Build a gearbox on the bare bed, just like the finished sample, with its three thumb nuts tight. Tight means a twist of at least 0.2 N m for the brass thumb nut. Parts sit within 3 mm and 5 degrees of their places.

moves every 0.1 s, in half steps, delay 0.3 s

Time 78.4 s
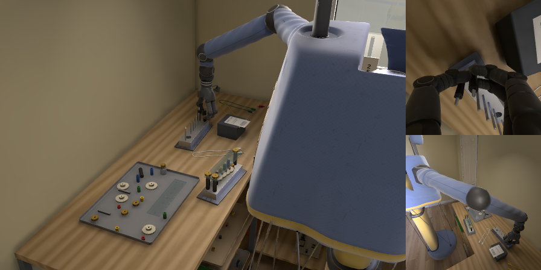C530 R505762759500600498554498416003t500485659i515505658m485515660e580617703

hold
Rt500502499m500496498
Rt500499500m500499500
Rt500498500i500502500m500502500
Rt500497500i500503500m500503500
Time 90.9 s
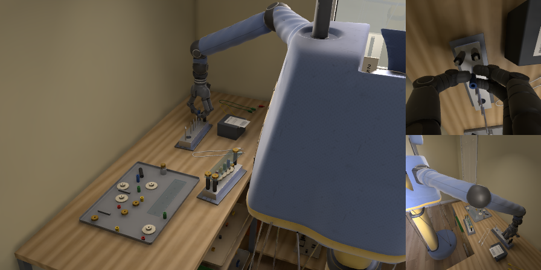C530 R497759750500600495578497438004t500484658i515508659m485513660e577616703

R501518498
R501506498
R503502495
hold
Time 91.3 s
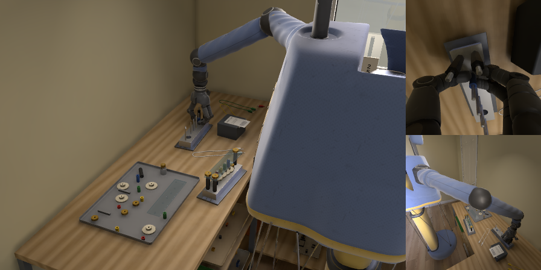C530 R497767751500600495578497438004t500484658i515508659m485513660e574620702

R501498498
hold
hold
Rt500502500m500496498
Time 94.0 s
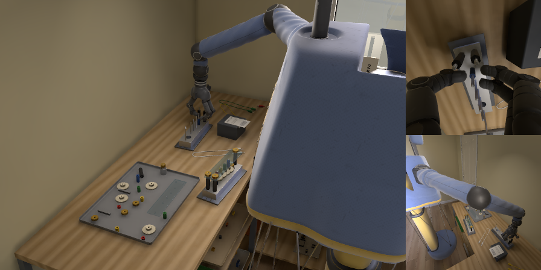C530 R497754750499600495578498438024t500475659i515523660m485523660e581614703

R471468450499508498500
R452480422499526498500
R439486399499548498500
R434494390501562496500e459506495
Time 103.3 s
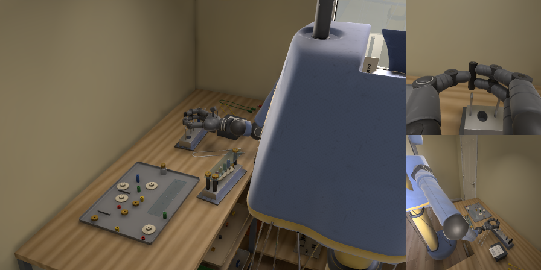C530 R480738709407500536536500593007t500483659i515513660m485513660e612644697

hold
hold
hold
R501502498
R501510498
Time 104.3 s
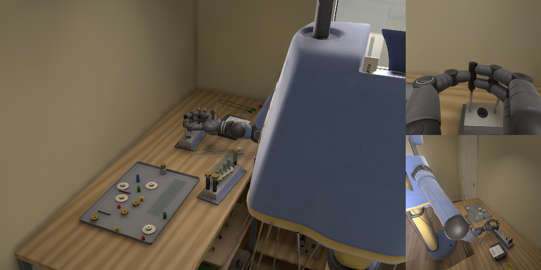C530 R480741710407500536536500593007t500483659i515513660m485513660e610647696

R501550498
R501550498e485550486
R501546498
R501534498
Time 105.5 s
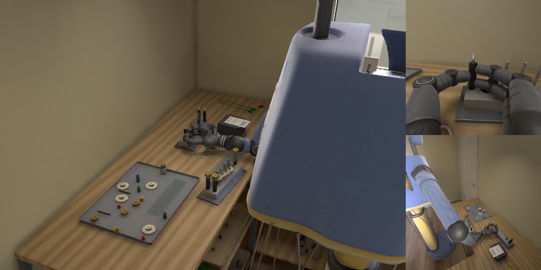C530 R480760709407501536536500593007t500483659i515513660m485513660e606663691

Rt500498500i500502500m500502500
Rt500497500i500503500m500503500
Rt500496500i500505500m500505500
Rt500497500
Rt500499499
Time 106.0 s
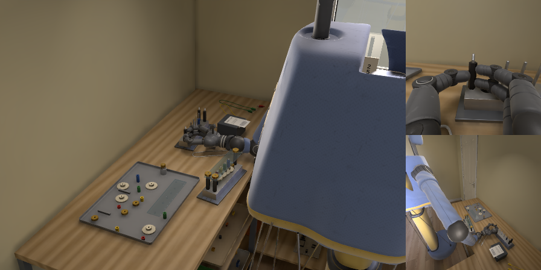C530 R480760709407501536536500593010t500482659i515514660m485514660e607662691

hold
hold
Rt500501500
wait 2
R501484498
R501464498
R501438498
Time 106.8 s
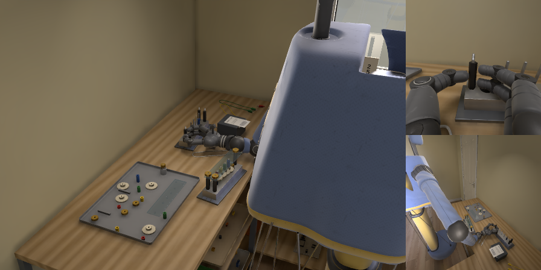C530 R480760709407501536536500593016t500480659i515518660m485518660e607662691

R501412498
R501404498
R501418498
R497442488
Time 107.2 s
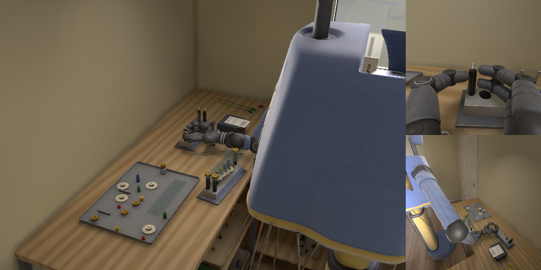C530 R480754709407501537537500593015t500480659i515518660m485518660e609658693

R490462474502500499500
R487478462516498489500e499484504
R489486462536496473500e502476506
R487490464553494459500e511462507
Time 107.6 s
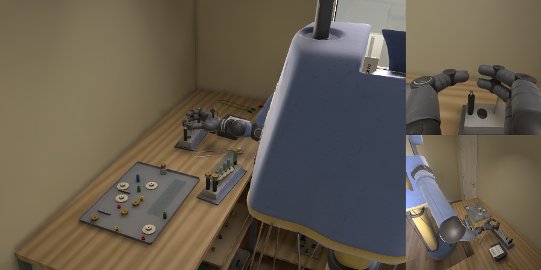C530 R480738709407501537537500593015t500480659i515518660m485518661e616646695

R490492465561492453500
R490494465562488450500
R490494467562484448500
R488494468561482446500
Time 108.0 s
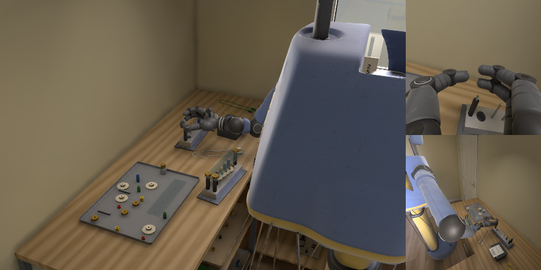C530 R476735701407511536531467589015t500480659i515518660m485518661e618639697

R490492472562478448500
R490494472560474449500
R490494474557470448500
R490494474557466448500
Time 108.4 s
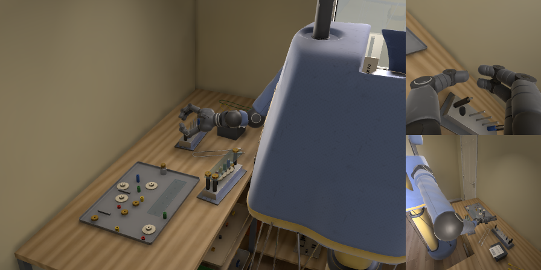C530 R474735694411529535501424565015t500480659i515518660m485518661e621632697

R490494474556464450500
R493494475554460451500
R490494474552458451500
R491494476550456452500
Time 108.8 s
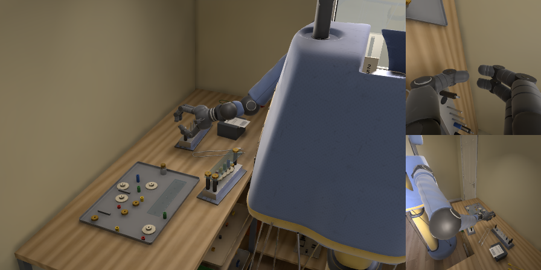C530 R472735689417546532460411523015t500480659i515518660m485518661e623627697

R488494474548452452500e481488506
R491496476547448453500e475488507
R489496476543446454500
R491496476541446455500
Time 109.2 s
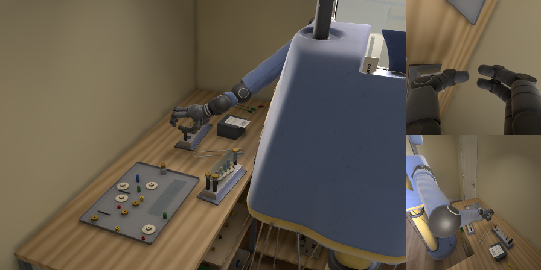C530 R470735684426561529432431474015t500480659i515518660m485518661e622624698

R489494476539444455500
R489496476537440456500
R489498476536438458500
R488498474532436459500
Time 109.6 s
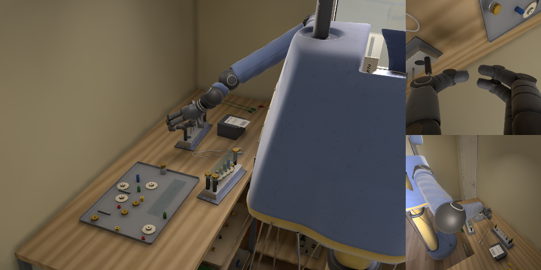C530 R469736680436573524433464435015t500480659i515518660m485518661e617623699

R488498474530434460500e423500508
R488498472525432459500
R486498473522430462500
R485500471520428463500
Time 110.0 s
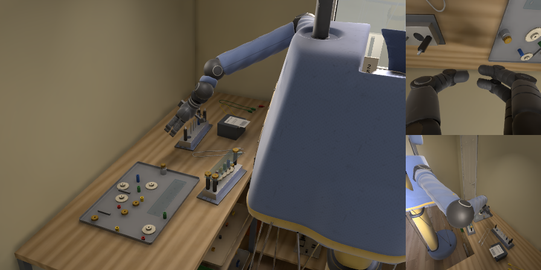C530 R467736675451586518471504404015t500480659i515518660m485518661e601625702

R488502472518428463500
R485502471515426466500
R485502469511426467500e415498496
R486504467507424469500e412496493
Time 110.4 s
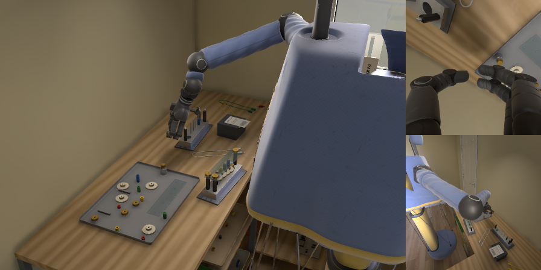C530 R465736671465593513519520404015t500480659i515518660m485518661e590625702

R484504467504424470500e412492491
R485510465500422471500
R482510461498424473500
R482524453498440480500e413498482
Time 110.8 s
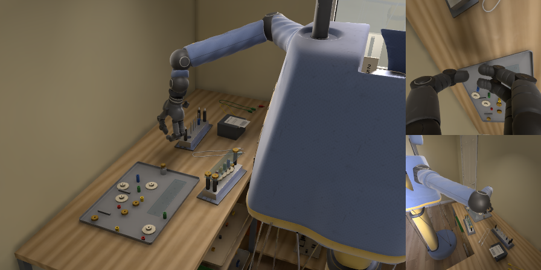C530 R462737665482598507571518431015t500480659i515518660m485518661e573624702

R478542446499470490500e422494482
R483564451e443512484
R491578471
R499574490
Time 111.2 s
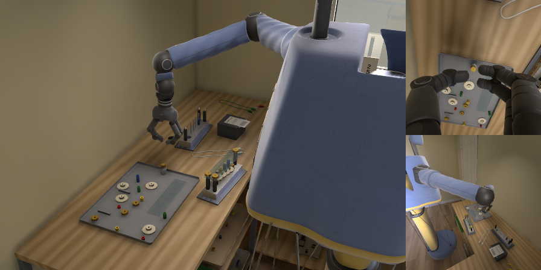C530 R458742656499600500598501479015t500480659i515518660m485518660e550623698

R503558497
R501534498
R501514498
hold
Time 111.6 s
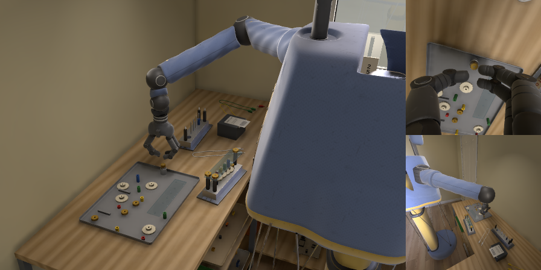C530 R457756651500600500598500480015t500480659i515518660m485518660e545628696

R501498498
hold
hold
hold
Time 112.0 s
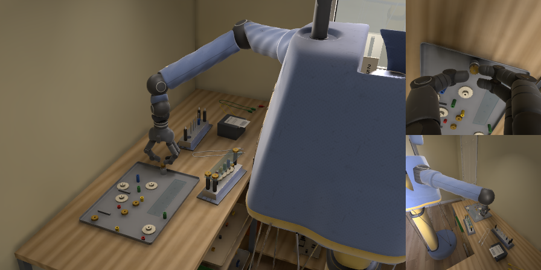C530 R457761651500600500598500480015t500480659i515518660m485518660e545631695

Rt500493500i500507500m500507500
hold
hold
hold
hold
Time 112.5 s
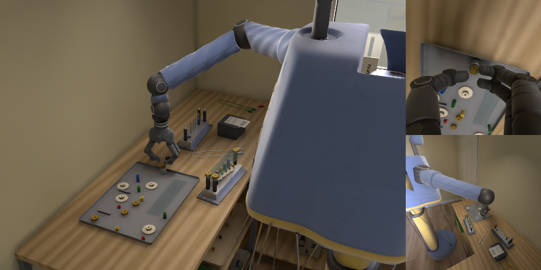C530 R457761651500600500598500480022t500477659i515521660m485521660e545631695

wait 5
R501504498
R501516496
R503526495
R501528498
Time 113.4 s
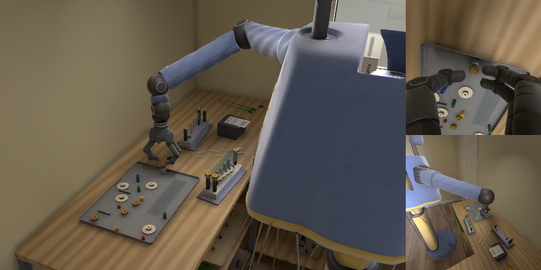C530 R457761651500600500598500480029t500473659i515525660m485525661e545631695

R501526498
R501522498
R501516498
R501508498
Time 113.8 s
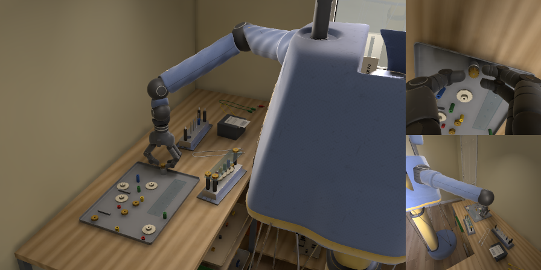C530 R457767651500600500598500480029t500473659i515525660m485525661e544634694

hold
hold
hold
Rt500507500i500495500m500494500
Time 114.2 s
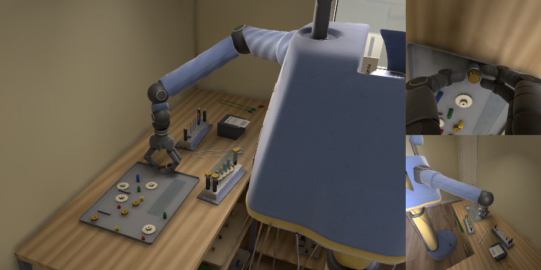C530 R457771651500600500598500480029t500473659i515525660m485525661e544636694

hold
Ri500495500
Rt500503500i500495500m500494500
Rt500502500i500495500m500494500
Rt500497500i500499500m500494500
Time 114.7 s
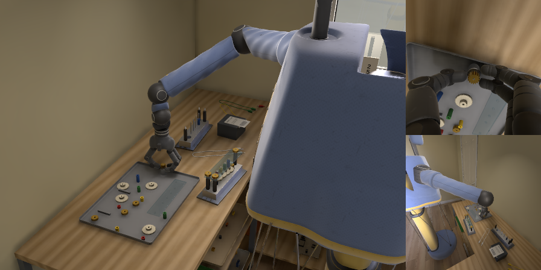C530 R457771651500600500598500480019t500479659i515521660m485521661e544636694

Rt500500498i500498498m500498498
Rt500504497i500496497m500497497
Rt500506497
Ri500495498
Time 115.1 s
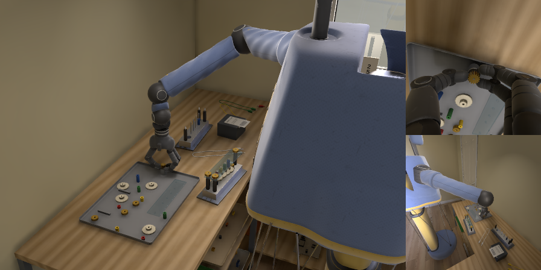C530 R457771651500600500598500480016t500478659i515519661m485516661e544636694

Rt500506497m500497498
Rt500507497i500494498m500496498
hold
R501486498i500493497
R501466498m500495498
R499438498t500507496
R501414498t500508496e509458510
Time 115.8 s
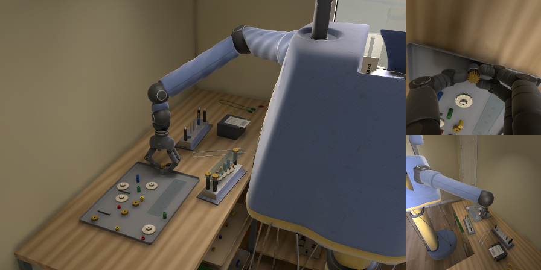C530 R457771651500600500598500480016t500479659i515519661m485516660e544635694

R507406508i500492496m500494497e519452513
R512412528t500509495e532454516
R525426557
R537440589
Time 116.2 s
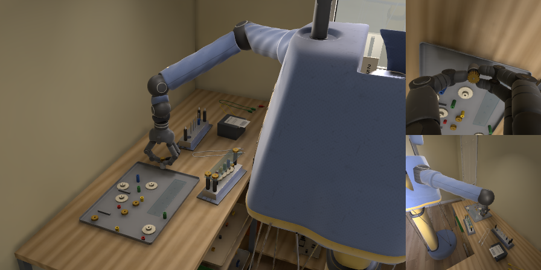C530 R457757651499600500598501480016t500479659i515519661m485516660e547627696

R546456612
R548468621
R550478625e570480512
R550482625
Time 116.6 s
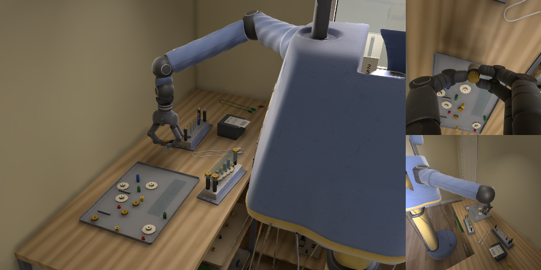C530 R463743666499600500598501480016t500479659i515519661m485516660e561620700

R550484625
R551488623
R545494610
R536504587
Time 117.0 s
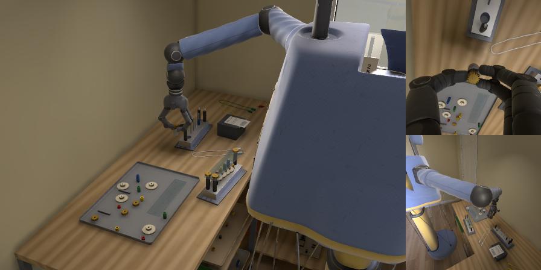C530 R472739689499600499598501480016t500479659i515519661m485516660e573617702

R523518558502498499500
R512532526e494510500
R504552505e483514499
R499572498
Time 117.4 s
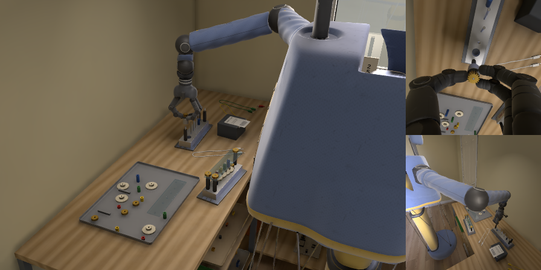C530 R482740714500600499598500480016t500479659i515519661m485516660e583617703

R501576498
R501562496
R501536498
hold
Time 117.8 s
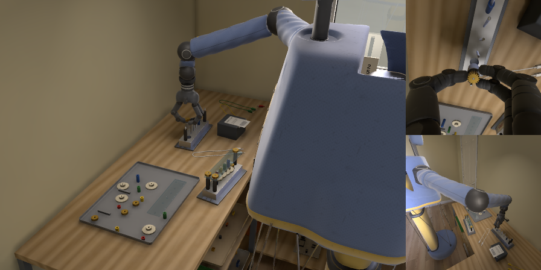C530 R482753717500600499598500481016t500479659i515519661m485516660e579621703

hold
hold
hold
hold
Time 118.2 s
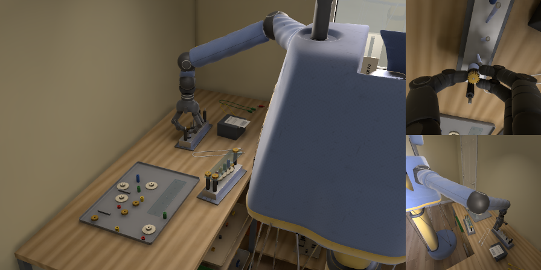C530 R483760717500600500598500481016t500479659i515519661m485516660e578623702

hold
hold
R503498497493500504500
R503502497487500506500
R506504500483502507500
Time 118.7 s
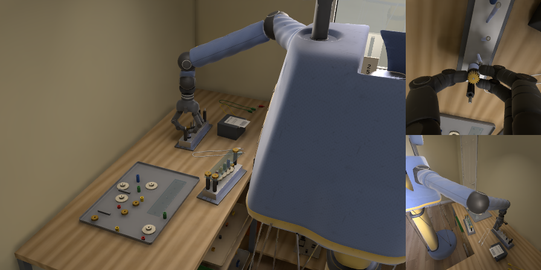C530 R482760717500600500598500481016t500479659i515519661m485516660e578623702

R506504500483500507500
R506502500489500505500
R502500499
R498498499
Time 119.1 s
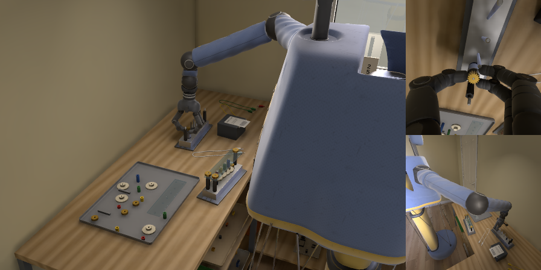C530 R483761717495599489598503480016t500479659i515519661m485516660e581624702

R496496501
R500496500
R503496497
R503498497i500491495m500495498
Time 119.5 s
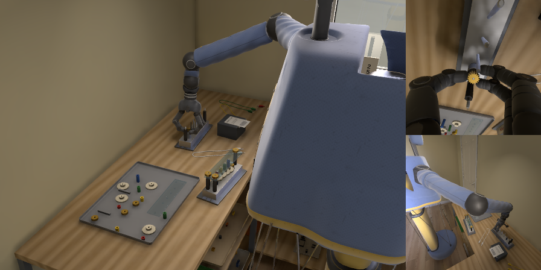C530 R483762717494599487598503480016t500479659i515519661m485516660e581625702

R499496498504500499500
R499496496510500497500
R500496494515500495500
R500498492517500493500
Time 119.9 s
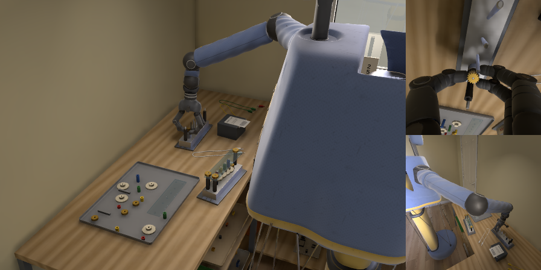C530 R483762717495599488598503480016t500479659i515519660m485516660e581625702

R500500492515500494500
R498500492510500497500
hold
hold
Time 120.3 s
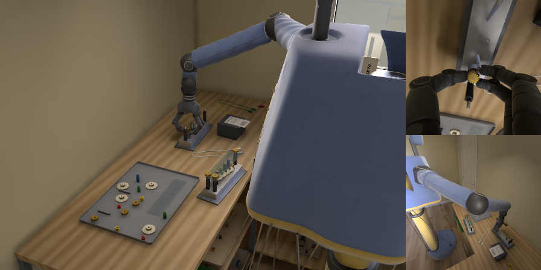C530 R483762716499600498598501481016t500479659i515519660m485516660e579625702

hold
R501500498
R501504498
R501508498
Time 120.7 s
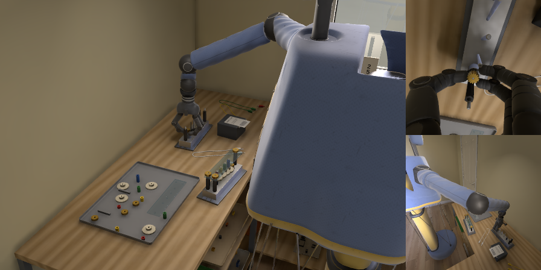C530 R483763716499600500598501480016t500479659i515519660m485516660e579625702

R501508498
R501508498
R501506498
R499506498
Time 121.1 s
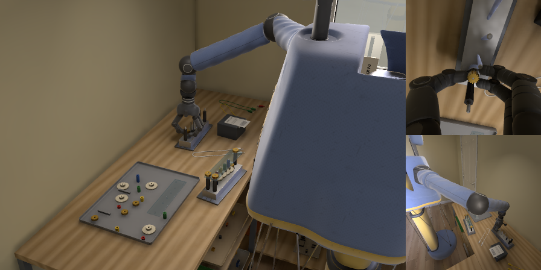C530 R483765716499600500598501480016t500479659i515519660m485516660e578626702

R499508498
R499508496
R499506496
R499502496
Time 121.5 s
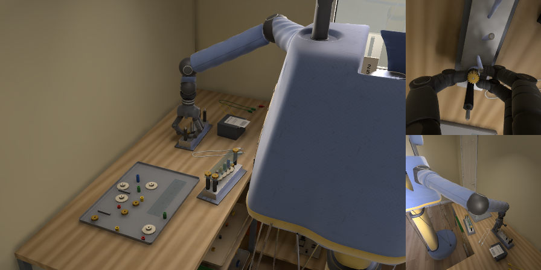C530 R483767716499600500598501480016t500479659i515519660m485516660e577627702

R501496498
hold
hold
hold
hold
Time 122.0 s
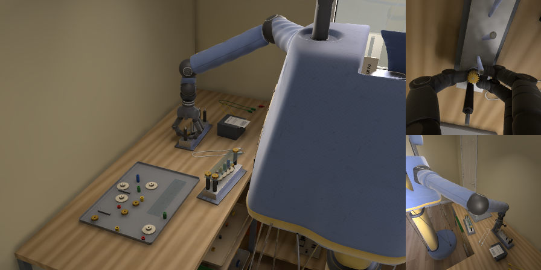C530 R483768716499600500598501480016t500479659i515519660m485516660e577627702

hold
R499496496t500506497i500494497m500497499
Rt500501500i500499500m500499500
Rt500499500i500501500m500501500
Rt500497500i500503500m500503500
hold
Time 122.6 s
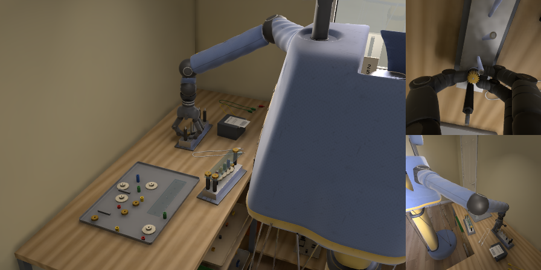C530 R483768716499600500598501480016t500479659i515519660m485516660e577627702

Rm500502500
hold
hold
hold
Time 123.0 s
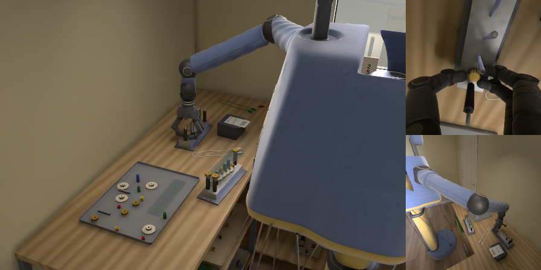C530 R483768716499600500598501480021t500476659i515522660m485518660e577627702

hold
R501488498
R501468498
R501440498t500501500i500499500m500502500
R501412498
R501402498
R499416496499500498500t500501500i500499500
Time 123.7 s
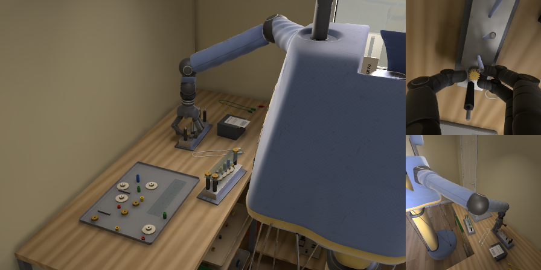C530 R482764716499600500598501480022t500476659i515522660m485519660e579625702

R496438487
R483460463499504498500
R466476435499516498500e470496498
R453490405499538498500e447504497
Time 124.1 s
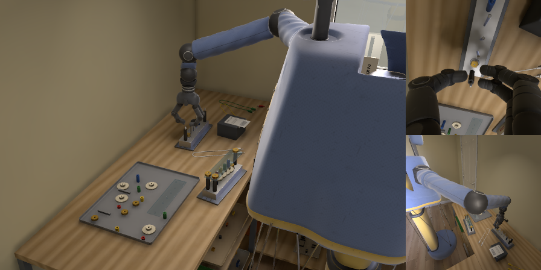C530 R482747716498600500598502480021t500477659i515521660m485520660e584619703

R446496387498558499500e440512495
R442502382498568501500e435522492
R446506389498572501500e435526490
R450506394498576501500e434526488
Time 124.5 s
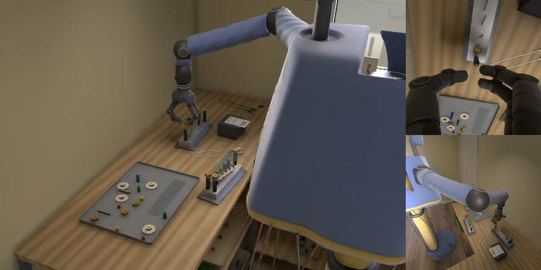C530 R476743704499600500595501467020t500478659i515521660m485520660e578619703

R451506398498576499500e429524486
R451506400498578499500e428522484
R452504402500578500500
R455504405500578500500
